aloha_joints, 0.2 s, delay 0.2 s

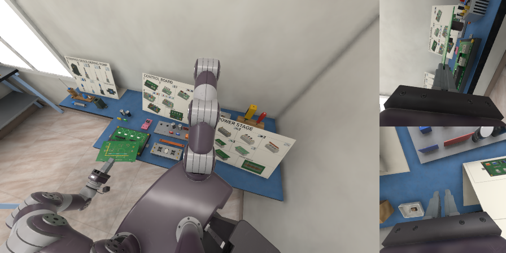R joints 55 43 19 87 -1 31 14, 310 -544 125, -1 0 -100, 93 38 -1, 14. L joints 15 68 42 61 -86 -90 98, 481 71 115, 33 -95 1, 1 0 -100, 2. Torso joints 762. Base. Head -49 57. Camera -11 -54 844, 35 -41 -84, -75 -66 0
[0.265, 1.186, 0.741, 1.061, -1.502, -1.567, 1.715, 0.02, 0.955, 0.757, 0.324, 1.524, -0.012, 0.540, 0.242, 0.15, 0.762, 0.000, 0.000, 0.000, -0.851, 1.000]

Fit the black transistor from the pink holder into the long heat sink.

[0.265, 1.211, 0.734, 1.042, -1.502, -1.571, 1.715, 0.00, 0.716, 0.725, 0.336, 1.573, 0.007, 0.512, 0.442, 0.15, 0.768, 0.000, 0.000, 0.000, -0.851, 1.000]
